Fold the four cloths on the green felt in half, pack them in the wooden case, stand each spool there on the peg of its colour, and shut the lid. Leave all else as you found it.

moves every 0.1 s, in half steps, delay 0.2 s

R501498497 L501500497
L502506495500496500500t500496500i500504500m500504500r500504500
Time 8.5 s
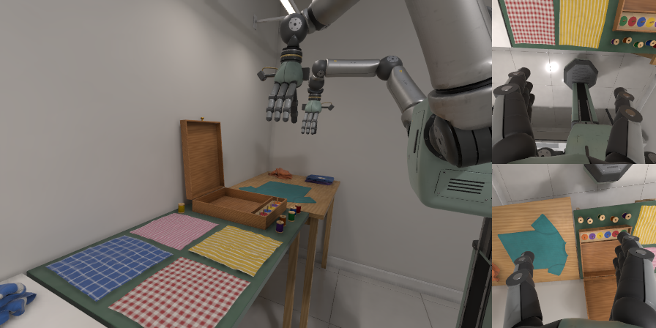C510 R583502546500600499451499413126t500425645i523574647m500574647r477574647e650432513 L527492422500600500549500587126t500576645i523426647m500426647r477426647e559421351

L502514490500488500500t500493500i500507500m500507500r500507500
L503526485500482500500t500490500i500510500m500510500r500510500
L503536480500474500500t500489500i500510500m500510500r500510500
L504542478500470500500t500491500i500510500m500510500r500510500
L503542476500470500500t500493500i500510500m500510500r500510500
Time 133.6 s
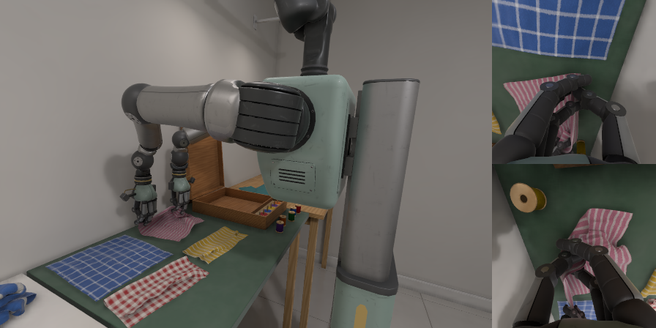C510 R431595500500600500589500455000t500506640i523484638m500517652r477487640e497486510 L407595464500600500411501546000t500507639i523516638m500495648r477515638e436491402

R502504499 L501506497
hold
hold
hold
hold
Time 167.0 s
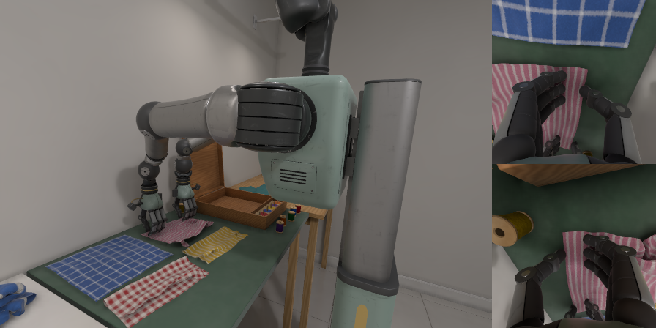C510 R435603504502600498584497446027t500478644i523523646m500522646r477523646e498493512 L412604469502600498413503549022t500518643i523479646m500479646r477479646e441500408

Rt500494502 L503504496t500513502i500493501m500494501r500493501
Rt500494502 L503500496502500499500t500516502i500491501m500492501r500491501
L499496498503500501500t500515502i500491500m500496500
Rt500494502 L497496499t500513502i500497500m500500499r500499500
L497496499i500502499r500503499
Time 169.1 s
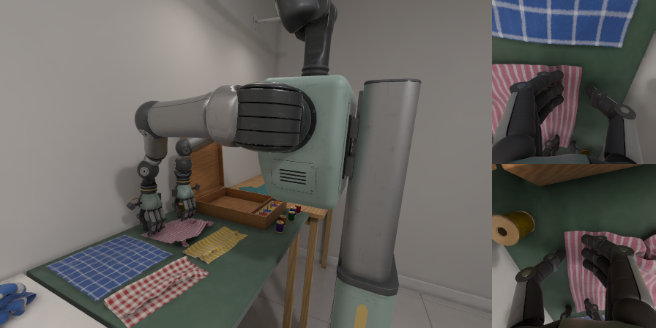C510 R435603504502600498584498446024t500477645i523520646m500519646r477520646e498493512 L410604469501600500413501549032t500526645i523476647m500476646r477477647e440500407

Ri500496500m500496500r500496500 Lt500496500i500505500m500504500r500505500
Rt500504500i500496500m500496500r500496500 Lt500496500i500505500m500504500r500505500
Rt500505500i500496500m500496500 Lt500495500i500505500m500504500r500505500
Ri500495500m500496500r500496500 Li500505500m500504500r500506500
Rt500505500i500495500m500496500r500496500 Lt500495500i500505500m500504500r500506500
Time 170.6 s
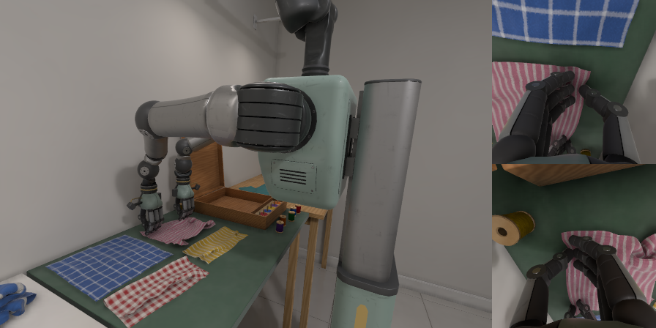C510 R435603504502600498584498446000t500491646i523501647m500504648r477504647e498493512 L411603469501600500413501549004t500516645i523492647m500494647r477498647e440500407

Rt500527484i500487493m500483491r500488493 Lt500493499m500502499
Rt500535475i500483490m500477487r500484490 Lt500493499
Ri500488493r500488493 Lt500492497i500505498m500506498r500503499
Rt500531478i500494497m500475487r500494497 Lt500480490i500512495m500514494r500510495
Rt500528480i500499500r500499500 Lt500470481i500517491m500520490r500516491
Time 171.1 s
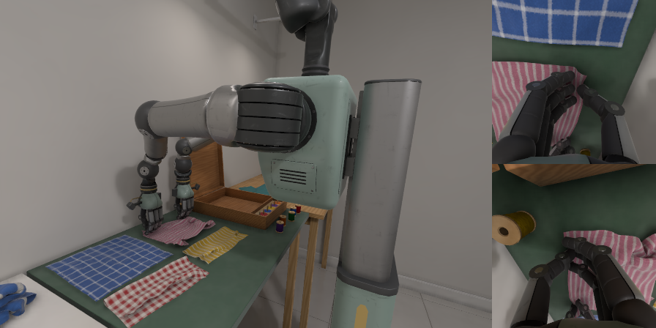C510 R435603504502600498584498446000t500496645i523489641m500507649r477491641e498493512 L411603469501600500413501549002t500513646i523492647m500494648r477499647e440500407

Rt500525482 Lt500468479i500515492m500522489r500515491
Lt500470480i500509495
Rr500499500 Lt500475483r500503498
Lt500480486i500501500
Lr500499501
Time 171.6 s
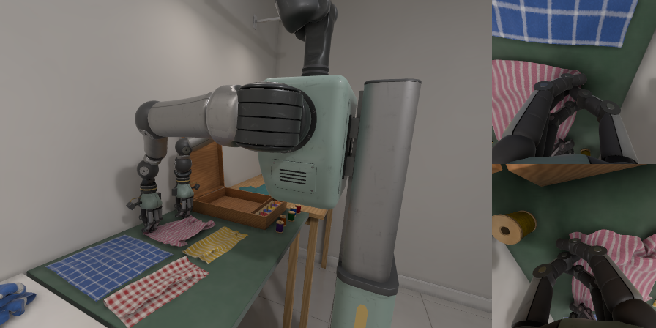C510 R435602504502600498584497446000t500502642i523484638m500512650r477486638e498493512 L411603469501600500413501549000t500501640i523510639m500493648r477516638e440500407

hold
Lt500479486i500501500m500526488
Lt500479487i500503500
Lt500477486i500504500
hold
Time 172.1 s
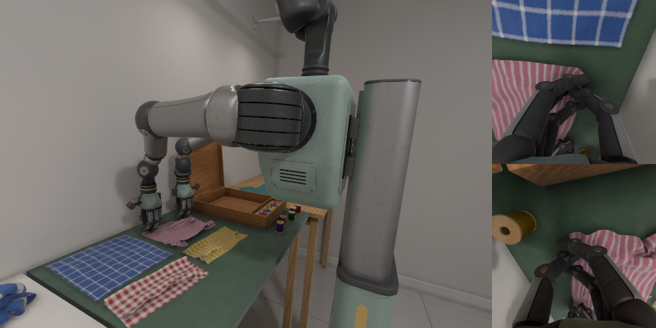C510 R435602504502600498584497446000t500502643i523484638m500512650r477485638e498493512 L410603469501600500413501549000t500500640i523511639m500492648r477516638e440500408

Lt500477485i500503499
hold
hold
hold
hold
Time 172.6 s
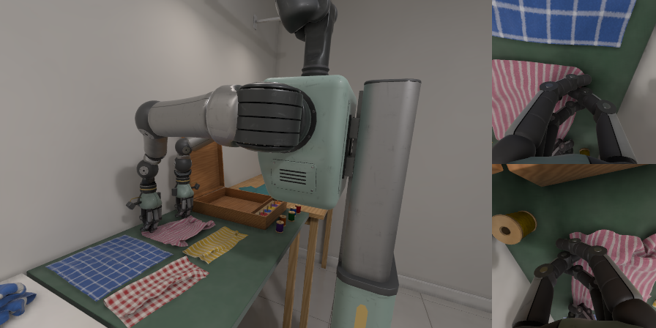C510 R435602504502600498584497446000t500503642i523484638m500513650r477485638e498493512 L410603469501600500413501549000t500499641i523515638m500491649r477516638e440500408

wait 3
R507502496t500520485i500504502m500475489r500504502 L509506495t500481486i500496502m500523489r500496502
R507494496t500502495i500519506m500491494r500520507 L509498495t500497496i500480507m500505496r500481507
R503486496t500476503i500538508m500511497r500533508 L506490495t500524503i500467508m500492497r500461508
R503480496t500466503i500539506m500518497r500535506 L504482495t500532505i500465506m500485498r500459506
R504478495t500467503m500518498 L506478495t500530504m500487498
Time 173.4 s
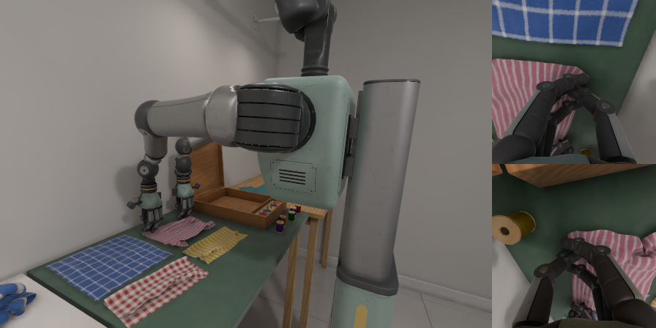C510 R435602504503600498584497446000t500502642i523494642m500513649r477495642e499492512 L411603469502600499413502549000t500499641i523505642m500488649r477505642e440499407

R507482496t500480500i500517501m500512499r500518501 L507482492i500481501m500485500
R509488495t500491499 L508486494t500509499
R508492494m500502500 L507492496t500505499m500494500
R506494495 L506496495
R504496495 L505496493
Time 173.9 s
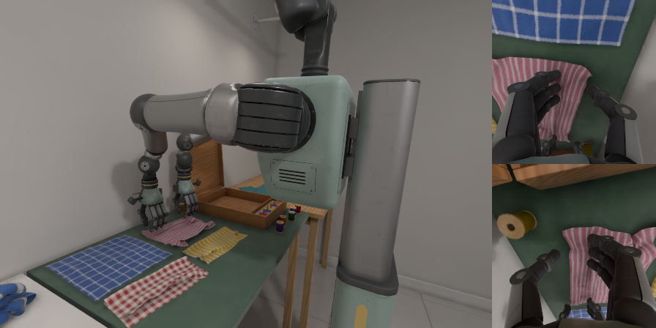C510 R437597504502600498584497446046t500468645i523530647m500531646r477529647e500489514 L412598469502600500413502549043t500531645i523471647m500470647r477470647e438496405

hold
hold
hold
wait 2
R506500495t500503500i500497500m500497500r500498500 L504502498500504500500m500501500
R509502491t500506499i500497499r500497499 L505504497500506500500t500494499i500503499m500504499r500503499
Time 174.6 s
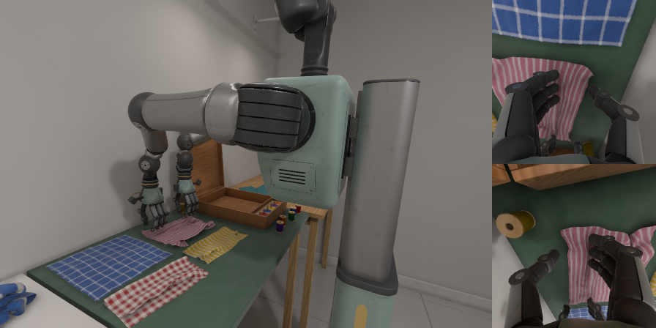C510 R437597503503600498584497446046t500468645i523531647m500531646r477530647e501489514 L413598468502600499413502549046t500533645i523469647m500469647r477469647e438495404

R511506490501498502500t500501500i500499500m500499500r500499500 L507506496500508500500t500499500i500502500m500502500r500502500
R512508489t500502500i500498500m500499500r500498500 L506508495500512500500t500496500i500502500m500502500r500502500
R512510492500498500500t500499500i500499500r500499500 L504510495500512500500t500489497i500506499m500506499r500506499
R510510493500496500500 L503510496500510500500t500498500i500501500m500501500r500501500
R506512495 L503510496500506500500t500502500
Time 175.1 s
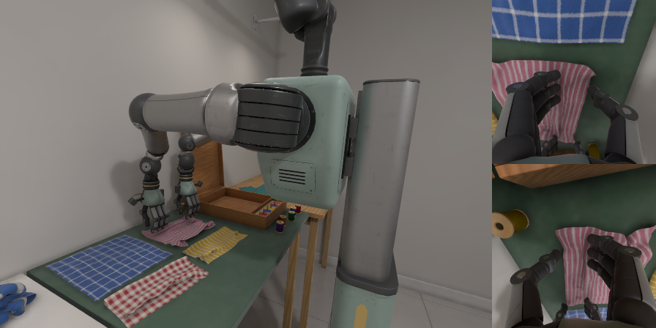C510 R439599501502600499585498447040t500471645i523528647m500529646r477528646e502489515 L414600468502600499417502556040t500529645i523471647m500472647r477472646e438496405

R503512496 L503512496
R501512497 L502512499t500503501
R502510499 L502510499t500502501
R502508499 L503508496
R501504497 L503506496
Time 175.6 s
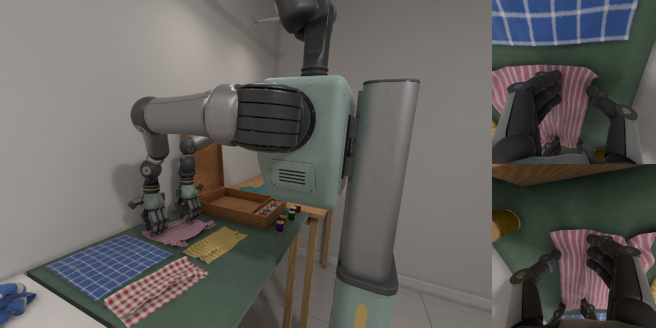C510 R440602501502600499586498448041t500470645i523528646m500528646r477528646e502491515 L414603468502600499419502559038t500529644i523472646m500473646r477473646e439497406

R501502497 L503508496500502500500
hold
Lt500502501
Rt500501501 Lt500503501
L504506495
